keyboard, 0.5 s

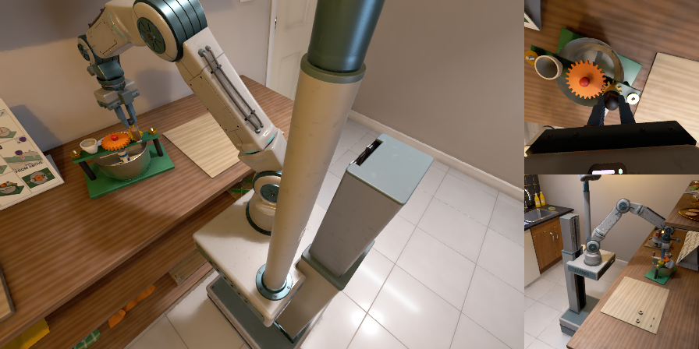R -416 478 659, 1 100 -1, 46 1 89, 23. Base. Camera 678, 4 74 68, 100 -6 0

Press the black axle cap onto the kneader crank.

> a1 f6 x23
